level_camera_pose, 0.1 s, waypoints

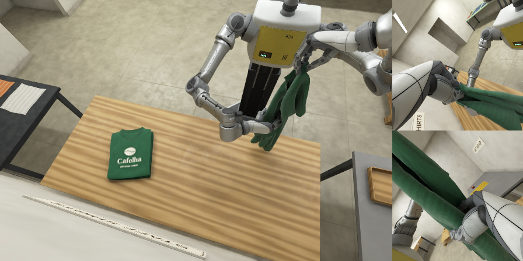R 307 765 476, 61 10 78, 79 0 -62, 27, tips 15 26 134, 25 70 136, 6 69 135, -11 69 131. L 297 458 436, -27 96 -9, 71 14 -69, 0, tips 18 -44 134, 27 -55 136, 6 -54 136, -11 -51 132. Base. Camera 1220, -5 89 46, 100 6 0
R577691369561510578579500438027t500500500i500500500m500500500r500500500 L574614359473596491571514431000t500500500i500500500m500500500r500500500 B500500500

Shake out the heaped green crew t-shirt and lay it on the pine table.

R577691368561510578579500438016t501505500i500492500m500493500r500493500 L574614359473596492571514431000t506458475i490525487m498514492r500499500
